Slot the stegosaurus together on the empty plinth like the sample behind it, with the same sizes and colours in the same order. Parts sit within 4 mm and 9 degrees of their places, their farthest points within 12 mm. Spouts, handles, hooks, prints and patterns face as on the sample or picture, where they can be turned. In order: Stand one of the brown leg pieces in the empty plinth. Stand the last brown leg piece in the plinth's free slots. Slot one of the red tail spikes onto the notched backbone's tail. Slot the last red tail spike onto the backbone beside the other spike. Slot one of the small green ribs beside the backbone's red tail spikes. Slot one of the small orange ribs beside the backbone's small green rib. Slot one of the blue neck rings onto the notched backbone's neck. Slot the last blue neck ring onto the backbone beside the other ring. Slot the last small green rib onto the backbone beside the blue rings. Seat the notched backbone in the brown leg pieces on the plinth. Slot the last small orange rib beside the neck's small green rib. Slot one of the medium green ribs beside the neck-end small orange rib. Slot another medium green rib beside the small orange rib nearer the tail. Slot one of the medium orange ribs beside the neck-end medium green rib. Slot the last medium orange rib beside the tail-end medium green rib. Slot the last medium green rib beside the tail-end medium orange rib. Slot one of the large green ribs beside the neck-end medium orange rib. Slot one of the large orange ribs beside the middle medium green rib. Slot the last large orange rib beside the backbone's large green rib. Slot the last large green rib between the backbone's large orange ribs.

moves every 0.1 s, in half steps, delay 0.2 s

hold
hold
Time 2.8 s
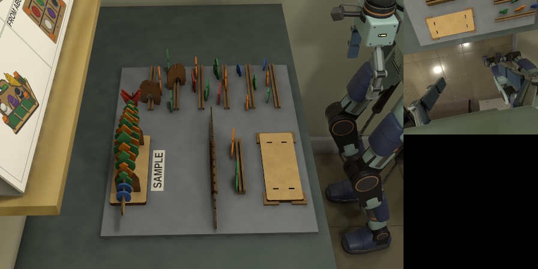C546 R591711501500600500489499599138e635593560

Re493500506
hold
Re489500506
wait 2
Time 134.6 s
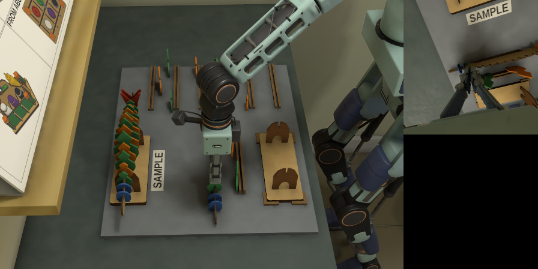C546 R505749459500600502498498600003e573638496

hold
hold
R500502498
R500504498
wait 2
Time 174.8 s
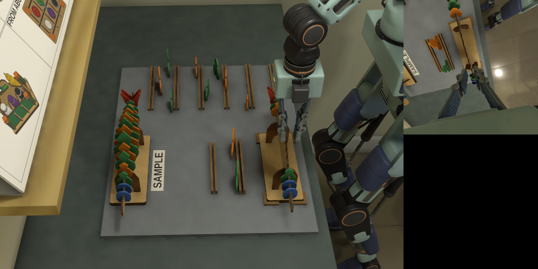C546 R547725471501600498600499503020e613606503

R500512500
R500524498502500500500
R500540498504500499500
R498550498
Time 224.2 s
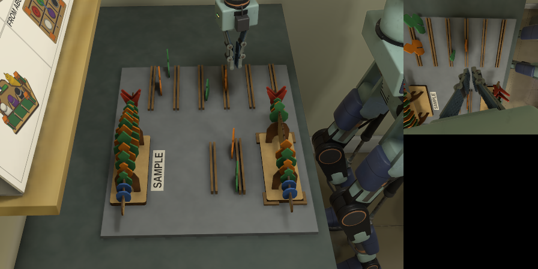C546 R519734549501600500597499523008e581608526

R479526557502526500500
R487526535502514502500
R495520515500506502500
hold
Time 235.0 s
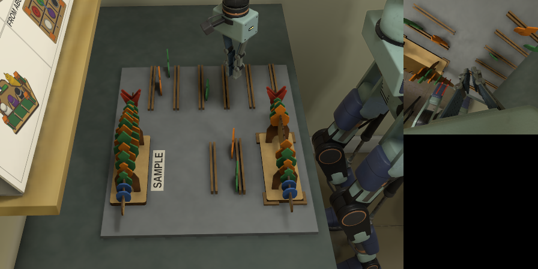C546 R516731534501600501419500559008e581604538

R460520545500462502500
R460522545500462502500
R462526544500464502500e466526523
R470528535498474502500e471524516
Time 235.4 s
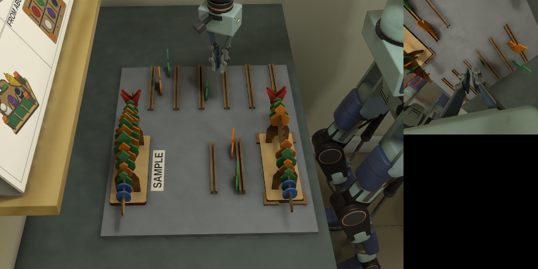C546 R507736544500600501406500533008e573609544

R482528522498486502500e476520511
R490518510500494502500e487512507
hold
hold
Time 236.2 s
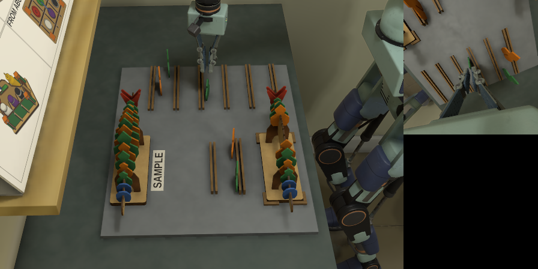C546 R501742551499600500401499517009e567614547

R501544496
R502540498
R500526500
R500512500
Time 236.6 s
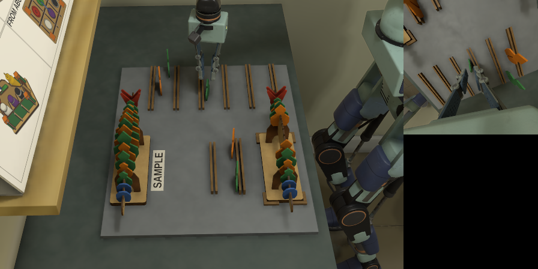C546 R502750550499600500401499517020e563618547

R500504500
hold
hold
R500500500500498500480
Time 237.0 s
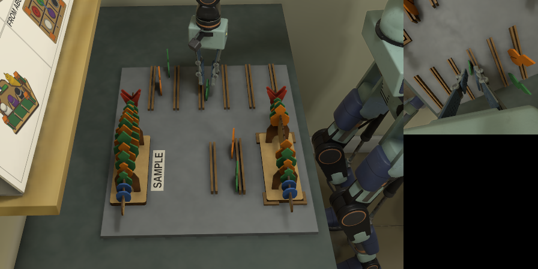C546 R502752550499600500401499517020e563619547

hold
hold
hold
hold
hold
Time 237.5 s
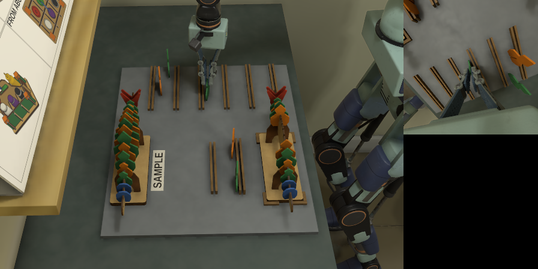C546 R502752550499600500401499516003e563619547

R500492500
R500478500
R507460493500508500500
R516442480500518498500
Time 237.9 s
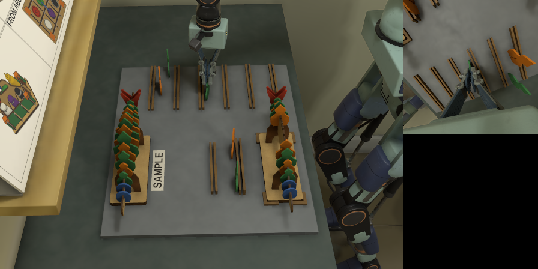C546 R502751550499600500401499516003e564618547

R526434466502526498500
R532442459502532498500
R537450452502536498500
R541454449500538498500
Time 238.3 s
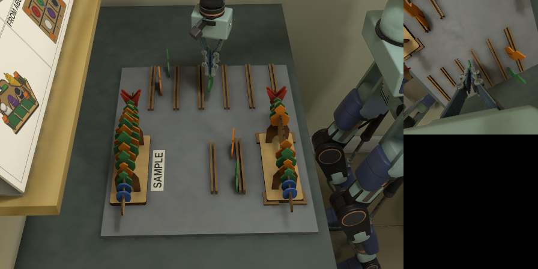C546 R506739545500600500405499530003e573610542

R541456449500538498500
R541458449502538498500
R541460449502538498500
R542462447500538498500
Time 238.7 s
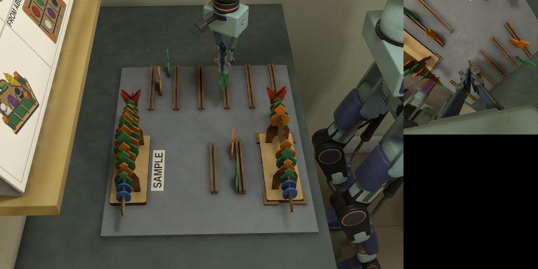C546 R515729534500600501418500557003e584603536

R544464446500536498500
R542462447500536498500
R544462444500538498500
R542464447502538498500
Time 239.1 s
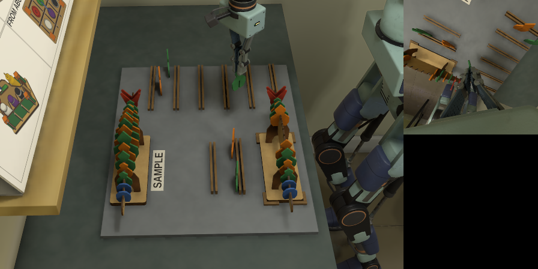C546 R524720523501600501437500577003e595598534

R544466446501538496500
R546470444499536496500
R547476440500538498500
R547486440500538498500
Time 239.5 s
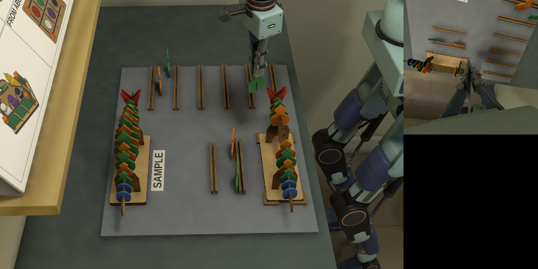C546 R534712511503600502461500592003e603595533

R542506445500536498500
R536534456500534498500e504506471
R525548471500526498500
R511544485500514500500
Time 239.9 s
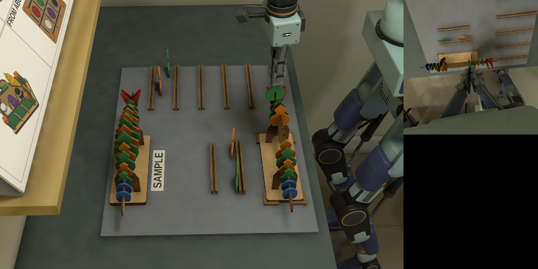C546 R543711498504600501488499599003e607595530

R501528496
hold
hold
hold
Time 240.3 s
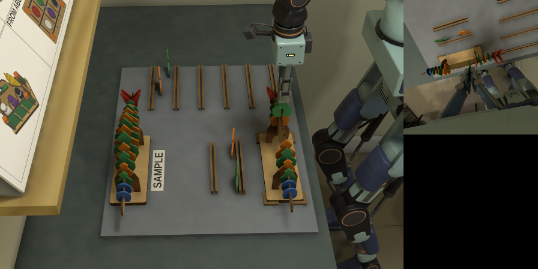C546 R546720496504600501497499600003e605596526

R500502500
R500504500
R500506500
R500506502502500502500
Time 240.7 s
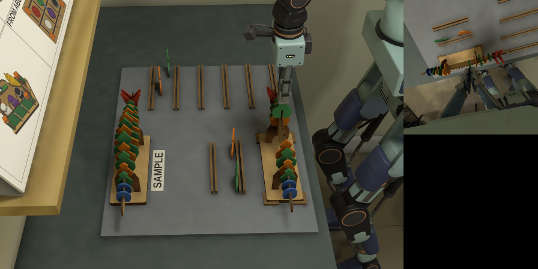C546 R546720496504600501497499600003e605596526

R502506502
R502508500
R500510500
R500512500
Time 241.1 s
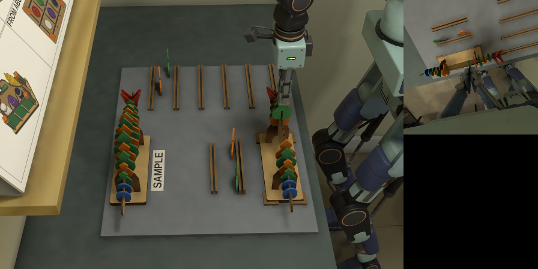C546 R546721496503600502497498600003e605596525

R500512500
R500512500
R500512500
R500512500
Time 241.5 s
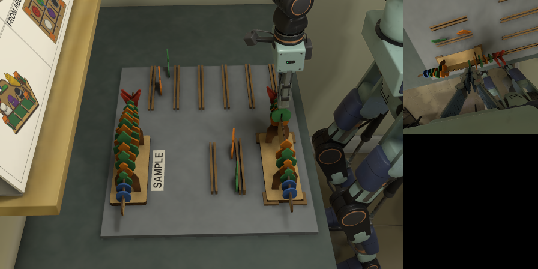C546 R546724496504600502497498600003e604597524

R500512500
R500512500
R500512500
R500512500
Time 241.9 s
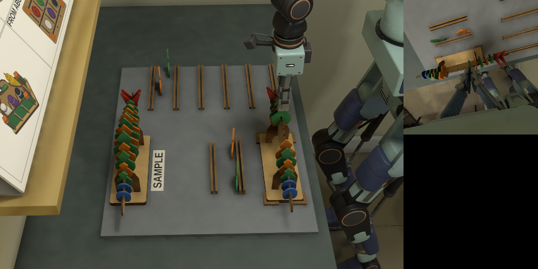C546 R546726496504600502497498600003e603598523

R500512500
R500512500
R500514500
R500518502
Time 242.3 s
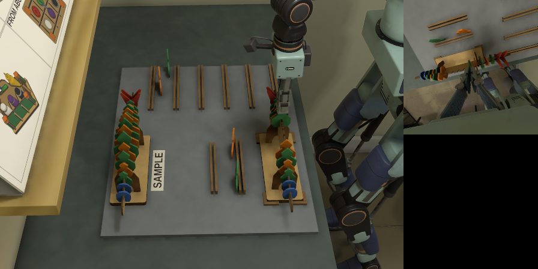C546 R546728495503600501497499600003e602599522

R500514502
R500512502
R500512502
R500518502
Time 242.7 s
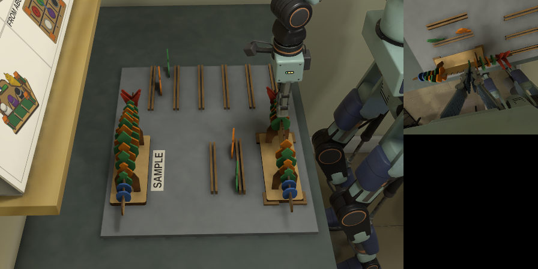C546 R546730495503600501497499600003e601599521

hold
R502512502
R500504502
R500502500
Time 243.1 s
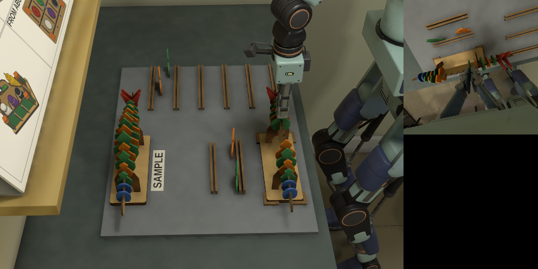C546 R546731495503600501497499600003e600600521

R500500500
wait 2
R500500500500500500510
R500500500500500500503
R500492500
